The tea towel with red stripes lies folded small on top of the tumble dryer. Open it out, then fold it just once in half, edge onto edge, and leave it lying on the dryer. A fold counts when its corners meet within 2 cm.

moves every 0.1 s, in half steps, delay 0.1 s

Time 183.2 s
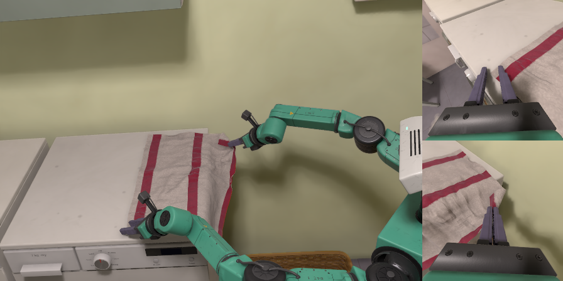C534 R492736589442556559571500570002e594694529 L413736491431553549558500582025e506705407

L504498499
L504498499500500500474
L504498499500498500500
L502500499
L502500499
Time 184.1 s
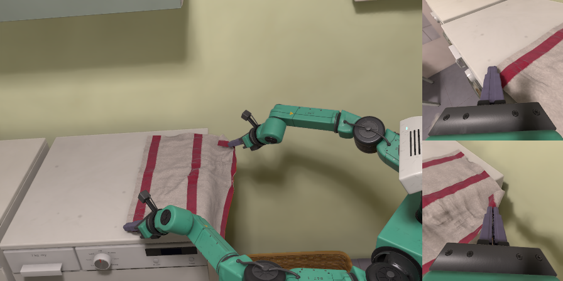C534 R491736589442556559571500570002e594695529 L413735491430552548557500582000e506705407

L505446509504500505500
L504460505
hold
L502496499
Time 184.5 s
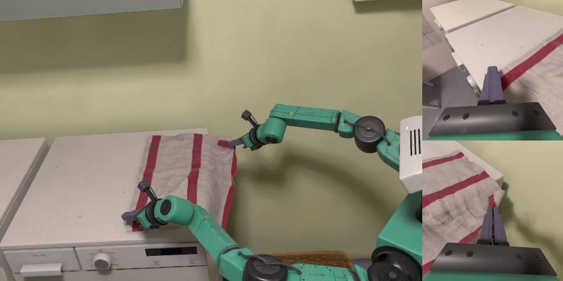C534 R492736589442556559571500570002e594694529 L413726492429550549557500582000e507701408

hold
hold
L509502495499486498530
L516508490497474497500
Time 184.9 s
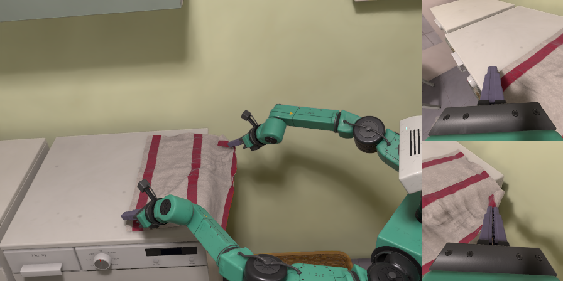C534 R492736589442556559571500570002e594694529 L413726492428550549556500583000e507701408

L520512491497468497500
R504498499 L518510490499470498500
L513504494499480498500
hold
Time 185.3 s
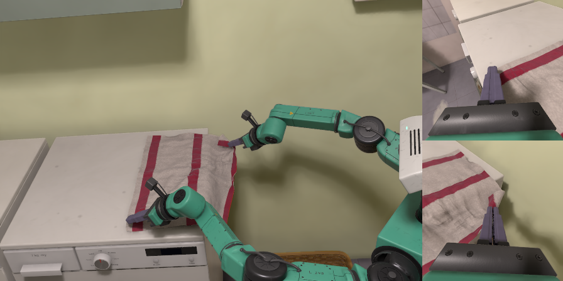C534 R492736589442556559571500570002e594694529 L416729490421552532537500593001e507701410

hold
L501498497
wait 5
L501498497
hold
hold
L504498499
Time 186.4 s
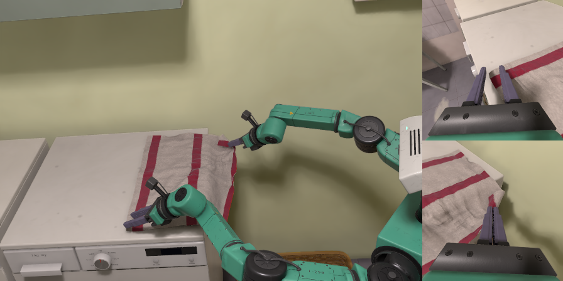C534 R492736589442556559571500570002e594694529 L416729490421553530536500593030e507701411

hold
L501508497499496498500
L498526494499488496500
L498534494498486494500
L501530497
L502518499
